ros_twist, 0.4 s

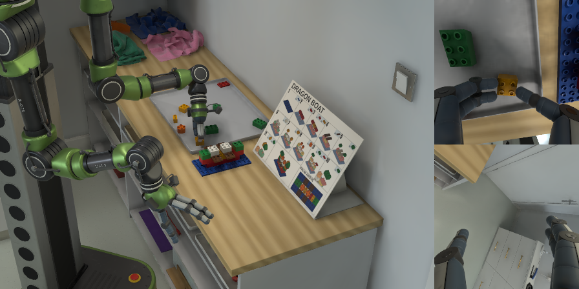R 560 -268 973, 75 -7 -66, 66 -5 75, 126, tips 0 -75 146, 12 74 147, -12 74 147. L 329 403 785, 0 0 -100, 44 -90 0, 26, tips 0 22 129, 12 -21 130, -12 -21 131. Base. Camera 1057 -1452 2106, -28 78 -56, 94 33 0

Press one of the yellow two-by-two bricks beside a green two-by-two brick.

right_twist: {linear: {x: 0.000, y: 0.000, z: 0.000}, angular: {x: 0.00, y: 0.00, z: 0.00}}
right_gripper: {position: 0.126}
right_thumb: {thumb_x: 0.000, thumb_y: 0.000, thumb_z: 0.000}
right_index: {index_x: 0.000, index_y: 0.000, index_z: 0.000}
right_middle: {middle_x: 0.000, middle_y: 0.000, middle_z: 0.000}
left_twist: {linear: {x: 0.000, y: 0.000, z: 0.000}, angular: {x: 0.00, y: 0.00, z: 0.00}}
left_gripper: {position: 0.014}
left_thumb: {thumb_x: 0.000, thumb_y: -0.017, thumb_z: 0.000}
left_index: {index_x: 0.000, index_y: 0.016, index_z: 0.000}
left_middle: {middle_x: 0.000, middle_y: 0.015, middle_z: 0.000}
cmd_vel: {linear: {x: 0.000, y: 0.000}, angular: {z: 0.000}}
